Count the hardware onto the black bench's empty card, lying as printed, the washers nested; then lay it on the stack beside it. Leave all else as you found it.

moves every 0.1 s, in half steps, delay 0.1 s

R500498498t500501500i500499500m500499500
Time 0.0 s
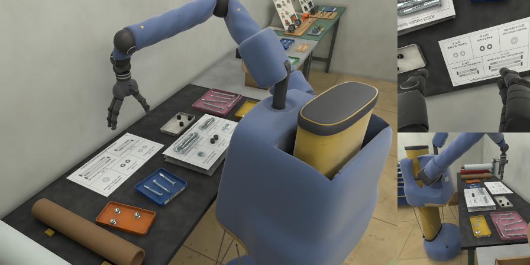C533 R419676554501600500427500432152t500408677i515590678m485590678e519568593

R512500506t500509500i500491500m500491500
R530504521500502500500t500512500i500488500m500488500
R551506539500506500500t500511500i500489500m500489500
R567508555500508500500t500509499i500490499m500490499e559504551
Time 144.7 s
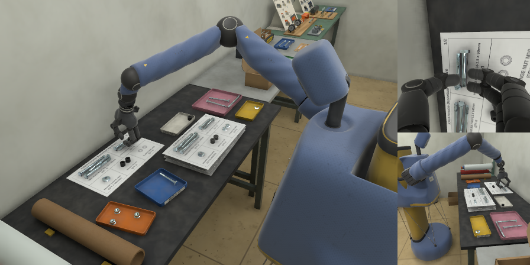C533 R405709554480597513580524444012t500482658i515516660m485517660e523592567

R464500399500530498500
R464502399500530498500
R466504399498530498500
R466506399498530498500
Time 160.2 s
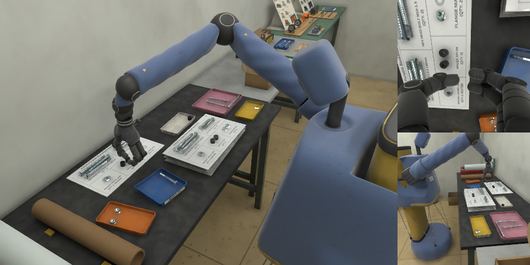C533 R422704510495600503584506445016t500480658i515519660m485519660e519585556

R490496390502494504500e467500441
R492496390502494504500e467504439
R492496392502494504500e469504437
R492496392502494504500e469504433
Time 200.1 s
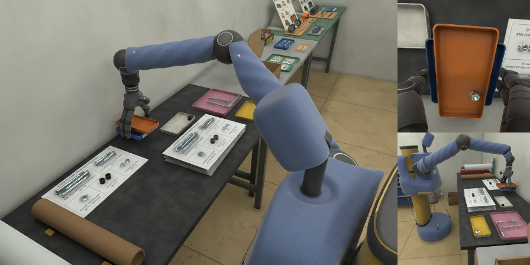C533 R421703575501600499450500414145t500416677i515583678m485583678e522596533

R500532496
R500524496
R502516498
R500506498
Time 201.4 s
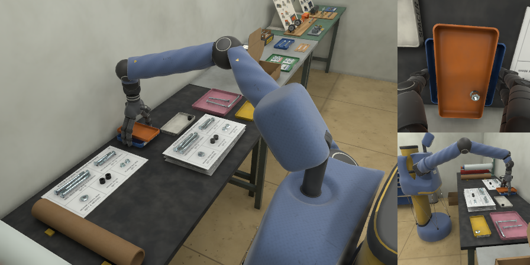C533 R420712575501600500450500414145t500416677i515583678m485583678e521600535

R502504496502498502500
R502504498
R502500498500500500500
hold
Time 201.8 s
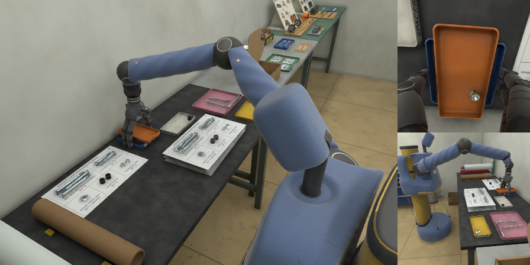C533 R421714575500600500451500413145t500416677i515583678m485583678e523601536

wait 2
Rt500514503i500488503m500488503
R500496496t500505501i500496501m500496501
Rt500499500i500501500m500501500
Rt500498500i500502500m500502500
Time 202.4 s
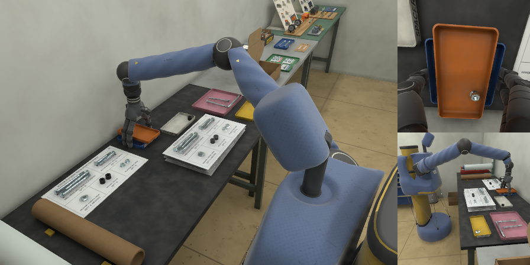C533 R420714575500600500450500413148t500414677i515584678m485584678e522601536

Rt500497500i500503500m500503500
Rt500497501i500504501m500504501
Rt500496500i500505500m500505500
hold
hold
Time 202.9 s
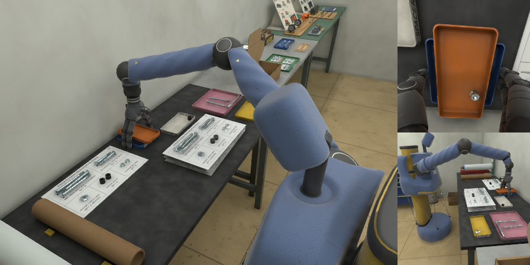C533 R420714574500600500450500413152t500409677i515590678m485590678e522601536

hold
R502494498
R502482498
R500468498
R500450498
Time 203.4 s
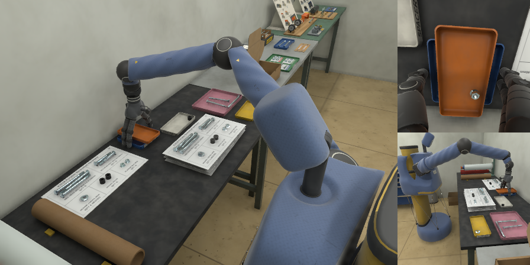C533 R421712575500600500450500413152t500408676i515590678m485590678e522601536

R500442498e490476482
R500444498
R500452496
R502470498
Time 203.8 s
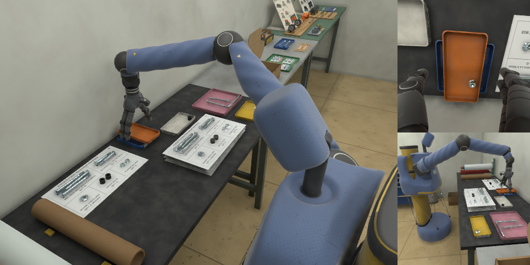C533 R420701575500600500450500413152t500408676i515590678m485590678e522595533

hold
hold
hold
Rt500498497i500500499m500501498
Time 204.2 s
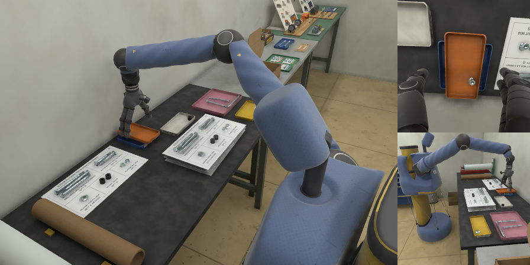C533 R421699575500600500450500413152t500408676i515590678m485590678e522593532

Rt500500499i500494502m500495501
Rt500521507i500493501m500494501
Rt500521507i500492502m500492502
Rt500521507i500494501m500493502
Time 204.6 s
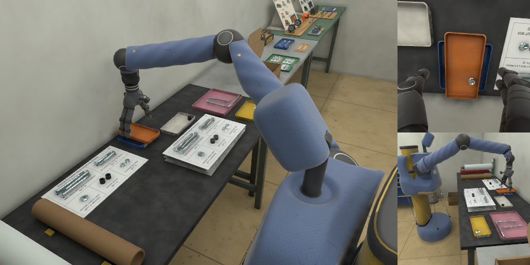C533 R421699575500600500450500413139t500422681i515583679m485585679e522593532

Rt500525504i500494501m500493501
Rt500527502i500494501m500494501
Rt500528500i500494500m500495500
Rt500527498i500495500m500495500
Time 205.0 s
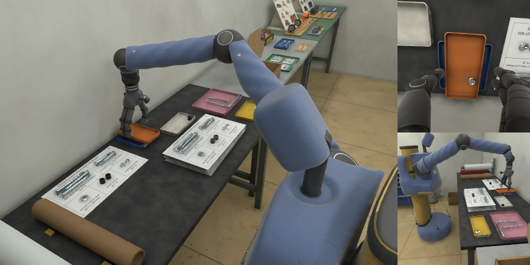C533 R421699575500600500450500413103t500452684i515576680m485577680e522593532

Rt500527495i500495500m500495500
Rt500526494i500494500m500495500
Rt500525492m500495500
R498496494500502500500t500524490i500495500m500495500
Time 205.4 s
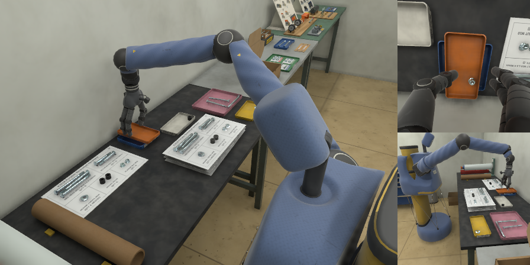C533 R421699575500600500450500413065t500483678i515570680m485571680e522593532

R488496478500512500500t500523488i500495500m500495500
R477496460500524500500t500522486i500495499m500495499
R469498445500532500500t500521484i500495499m500495499
R467498441500536500500t500519483i500496499m500495499
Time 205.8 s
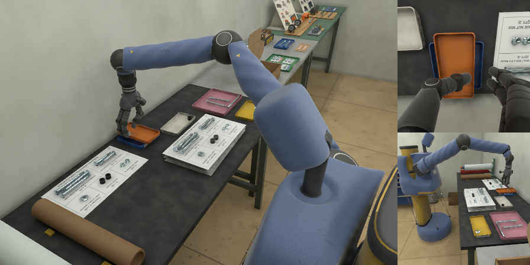C533 R416699568500600500438500422031t500511663i515564679m485565679e520594531

R465498439500538500500t500517482i500495499m500495499
R465496437500538500500t500515481i500496499m500495499e468514485
R465496437500538500500t500511484m500497499e466506479
R465496437500538500500t500505486e464496473
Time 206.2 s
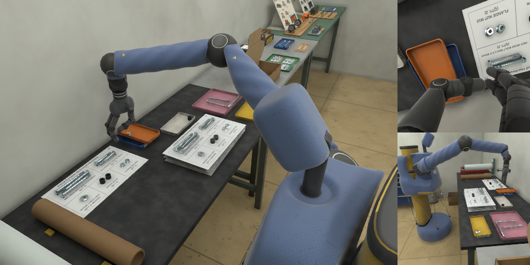C533 R410699557500600500421501439007t500530642i515559678m485559678e516596530

R465496437498538500500t500500497e464500475
R465498437498538500500t500498499e466510479
R465500439500536502500t500498499e466512481
R465500437500536500500e465502471
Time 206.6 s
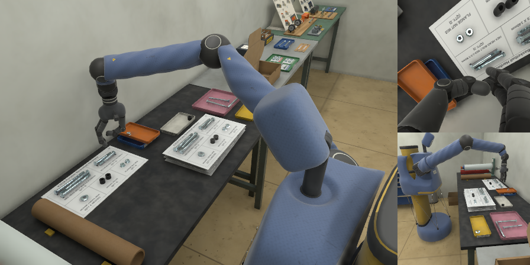C533 R402699544500600500407500464005t500531635i515558678m485559678e510595525

R465500437500538500500t500500497e463504471
R465502437500538500500t500500496e464516477
R465504439500538502500t500500496e464514477
R465506439498538502500t500500496e463504469
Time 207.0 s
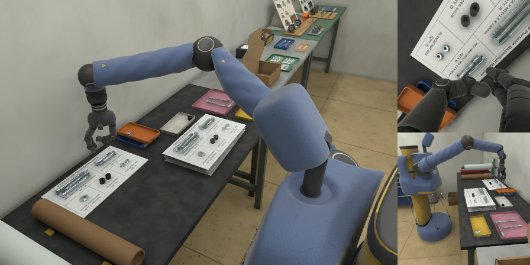C533 R393701530500600500400500495005t500531630i515558678m485559678e502595518

R465506437498536500500t500501495e461510469
R465508437500536500500e460524475
R465512439500538500500t500500496e460524473
R465512441500538500500t500499498e463512465
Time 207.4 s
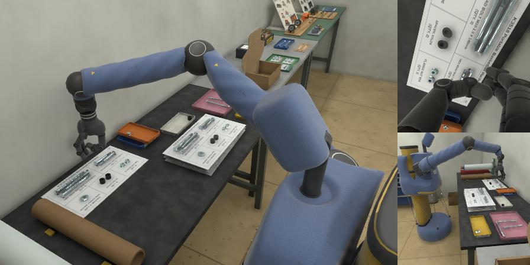C533 R386703518501600500403501523004t500531625i515558678m485559678e495597512

R467510441500536502500t500498498e463510467
R471510445500534502500t500498498e466520475
R477510458500526500500t500499497
R483508470500518500500t500500497
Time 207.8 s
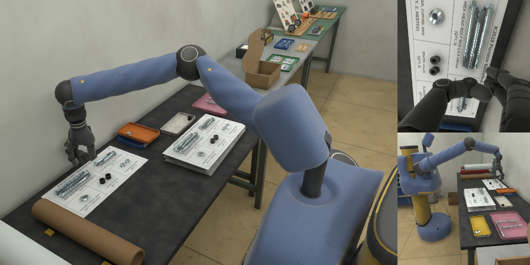C533 R380705508500600500410500544006t500530623i515558678m485559678e490598507

R490502482500510500500
Rt500501500
hold
Rt500501502
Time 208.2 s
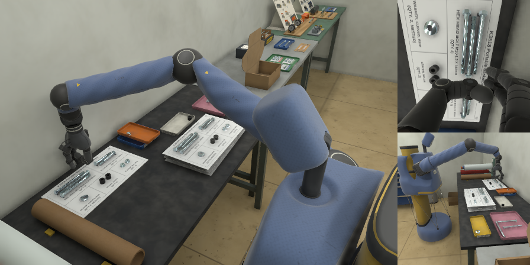C533 R378706505501600500413500549006t500530621i515558678m485559678e487600505

R500498498t500501502
R492508500t500500502
R484518504t500499498
R482524506t500498498
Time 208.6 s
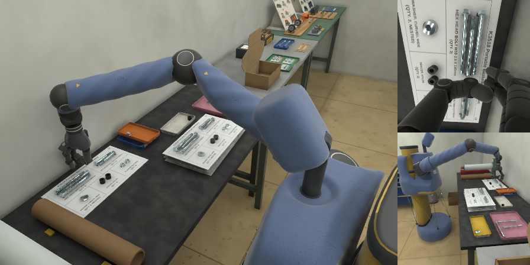C533 R376708506501600500413500549005t500531622i515558678m485559678e485602504

R486524504500500502500t500498498
R492520500t500499499
R498514498
hold
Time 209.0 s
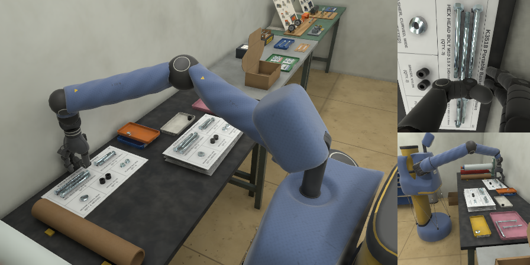C533 R374713507500600500413500549007t500529620i515558678m485559678e484605504

R502502498t500501501
hold
Rt500501502
Rt500501502
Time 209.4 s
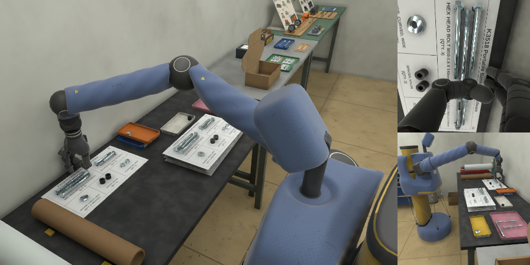C533 R374714507500600500413500549006t500530621i515558678m485559678e484606505

R500500498
R500502498t500499498
R500502496
R502502496
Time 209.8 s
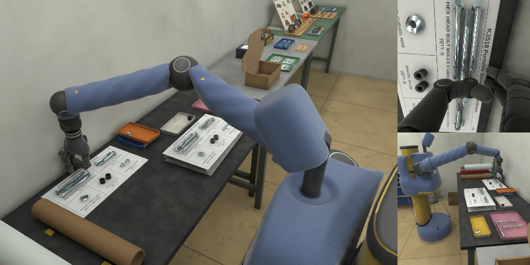C533 R374714507500600500413500549006t500530621i515558678m485559678e483607505

R504502496
R506504496
R508504494
R512502492t500501501i500498500m500497501
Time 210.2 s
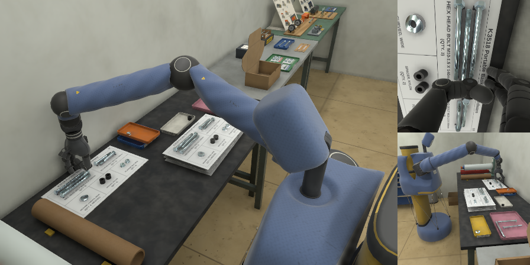C533 R375715506499600500413499549009t500529620i515561678m485561678e484606506

R514502490i500495500m500495501
R516502490t500501502i500493500m500492501
R518502488t500501502i500491500m500490501
R518502488i500489501m500489501
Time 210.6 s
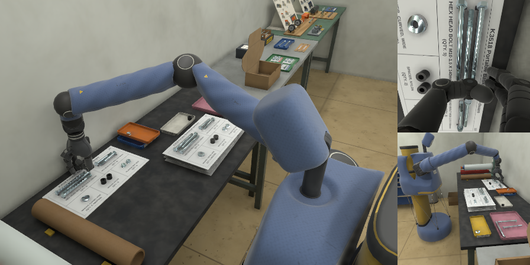C533 R378715505499600501413498549006t500530622i515559678m485559678e487605509

Rt500499498i500490501m500489501
Ri500492501m500492501
hold
R504504496
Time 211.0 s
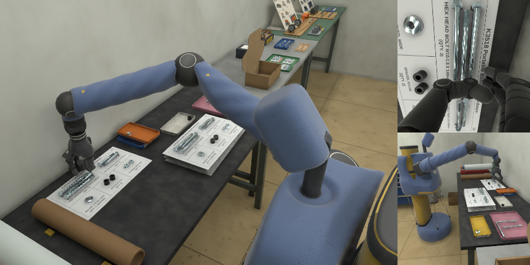C533 R379715504498600501413498549002t500530620i515554679m485554679e488605509

R506504494
R512504490
R522504486498502496500
R534504481
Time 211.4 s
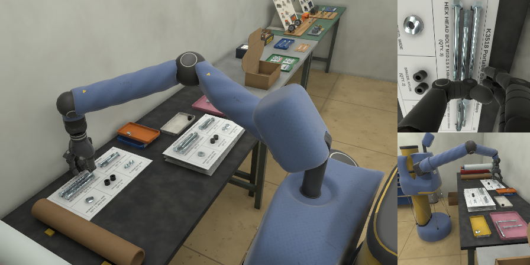C533 R381715503498600501413498550003t500530620i515554679m485555679e489605511

R544502475
R551502471
R555502469
R555504471
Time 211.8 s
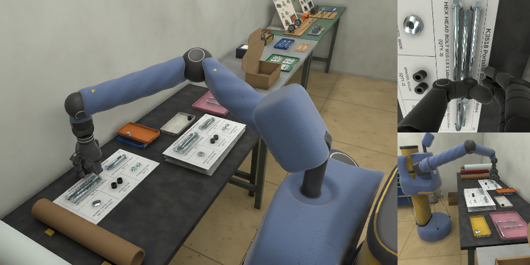C533 R390715498498600501413498550002t500529620i515554679m485554679e496603517

R557502469
R557502469
R555502469498502496500
R553502471
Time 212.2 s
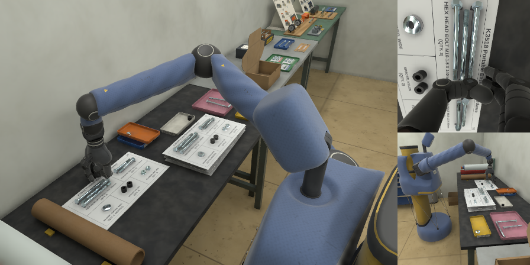C533 R401715492498600501414498550002t500530620i515554679m485554679e503602523

R549502473
R542504477
R536504479
R528502483
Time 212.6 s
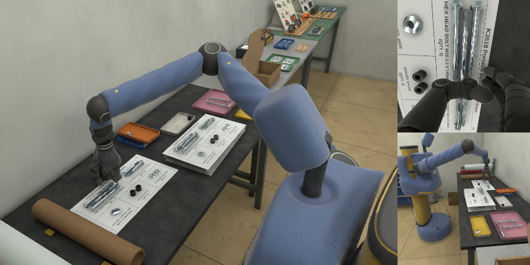C533 R410715488498600501414498551001t500530620i515554679m485554679e508602527

R520502486
R508504494
R500502498
R496490500
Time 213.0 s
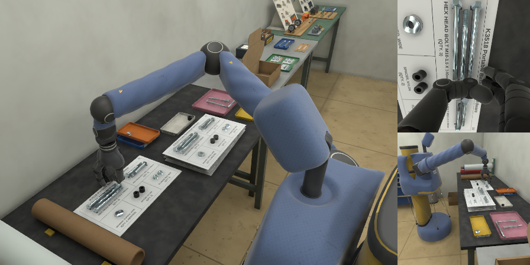C533 R411714487499600501414498551000t500529620i515552679m485552679e509602528

R494480502
R490462502i500510499m500509499
R490454504i500510499
R500496498i500508499m500508499
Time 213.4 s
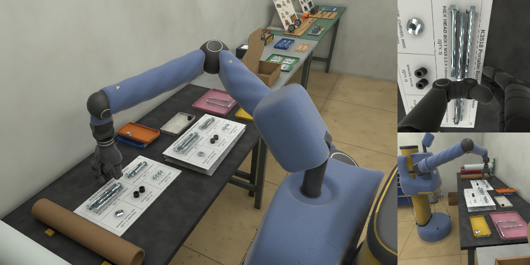C533 R410708488500600500414500551005t500530620i515557679m485556679e509600526

Rt500501501m500502499
Rt500501502
R500496496t500501502
Rt500501502
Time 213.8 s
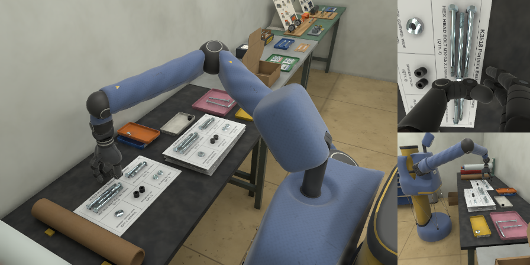C533 R410711488500600500414500551006t500530621i515559678m485558678e509601527

hold
R500502498502500502500t500499498
R500504498
R498488498502500502500
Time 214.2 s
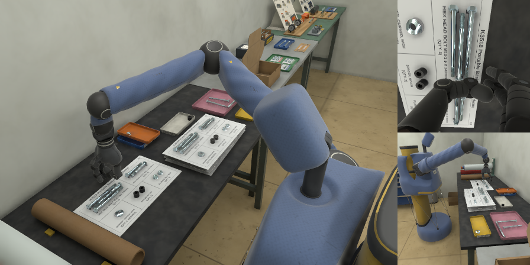C533 R410711488499600501414499551006t500531621i515559678m485558678e509601527

R492462500t500499499
R492456502500500502500
hold
Rt500501501
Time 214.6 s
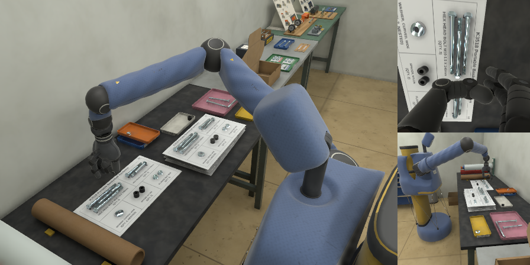C533 R409705488498600501414498551007t500529620i515559678m485558678e510599527

Rt500501502
Rt500501502
R498496498502490500500t500501502e496480486
R494496500502474498500e495460472
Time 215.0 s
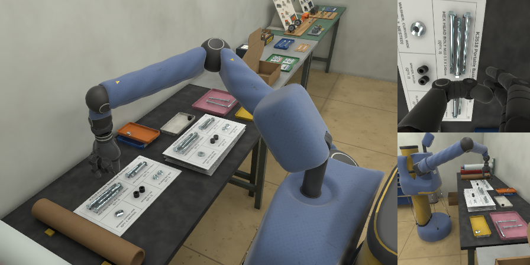C533 R409705489498600501413498550006t500530622i515559678m485558678e510599527

R490496502502464498500t500499498
R490498504502462500500
R490498504502462500500e492490488
R490498504502462500500e490486484
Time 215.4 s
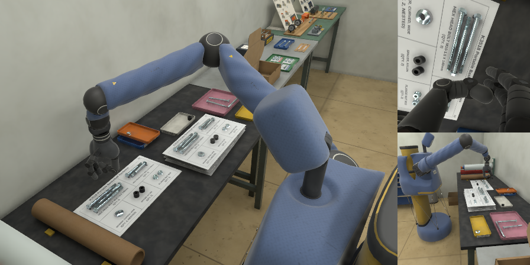C533 R407705490499600502403498523007t500530620i515559678m485558678e508592521

R490496502504462500500
R492498502504462500500
R490498504502462498500t500501501
R488498504502462498500
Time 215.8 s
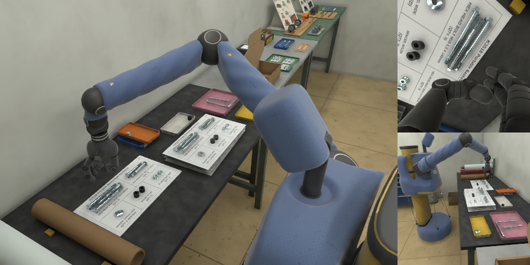C533 R405705491499600503400499495007t500530620i515559678m485558678e507589518

R488498504504462500500t500501502
R492498502504462500500t500501502e492488486
R492496502502462500500e492490486
R490496502502462498500t500499498e490504494
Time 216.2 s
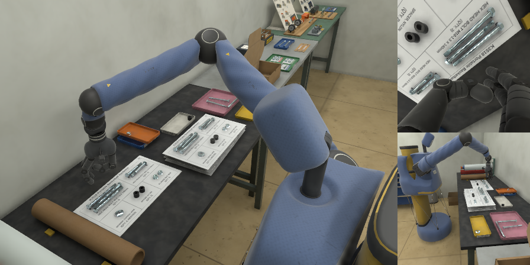C533 R402705492498600504406500467005t500531623i515559678m485558678e506586515

R490500504504462498500e488510496
R490500504504460500500e490502492
R490498504502462500500e492496490
R492496504502462500500e492494488
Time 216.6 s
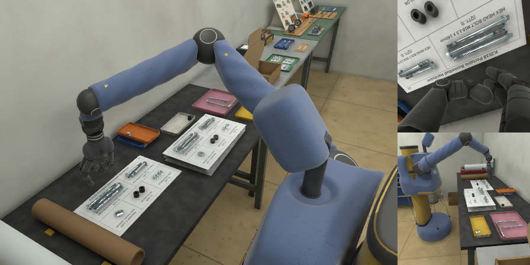C533 R400706493498600505419501441007t500530620i515559678m485558678e504586513

R490496504504462500500
R490498504504462498500t500501501
R490498502502462498500t500501502
R490498502502462500500t500501502
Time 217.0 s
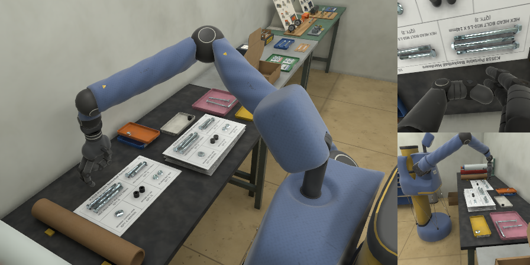C533 R398706495497600506439503421006t500530621i515559678m485558678e503584510

R490498504502462500500t500501502
R490498504504462500500e492490486
R490498504504462500500t500499498e492490484
R492496504504462500500e492492486
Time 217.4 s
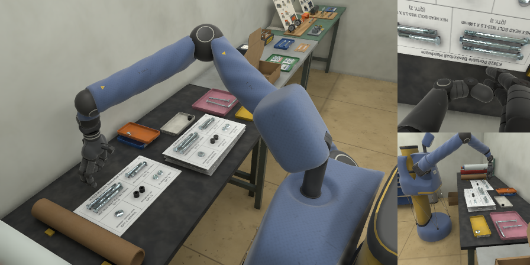C533 R396706496496600507464505407005t500531622i515559678m485558678e502581508

R490498502502462498500e492496488
R490498502502462498500t500499499
R490498502502462500500e492506498
R492498504502462500500e496508502
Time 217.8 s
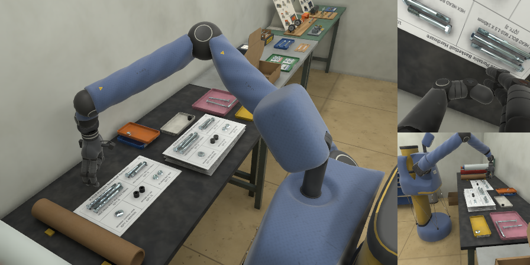C533 R393706497495600507491507401007t500529620i515559678m485558678e501580505

R492498506502462500500t500501501e494516508
R490498504504462500500t500501502e492522512
R490498504504462500500t500501502e492516506
R490498504502462498500t500501502
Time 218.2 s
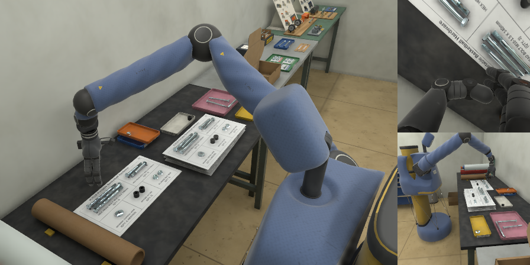C533 R392706498494600507516508402006t500530621i515559678m485558678e501581507

R490496502502462498500e492510500
R490496502504462500500t500499498e494518510
R492498504504462500500e494514506
R490498504502462500500
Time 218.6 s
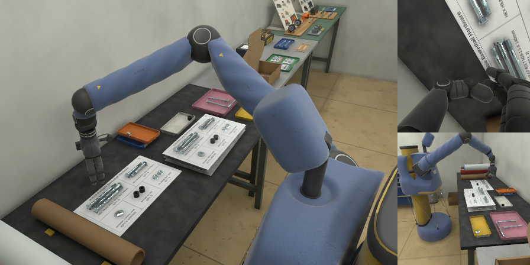C533 R389706500492599507547510412006t500530621i515559678m485558678e500583507

R490498504502462500500
R490498504504462498500e492514504
R490498504504462498500e490520506
R490500504502462500500t500501501
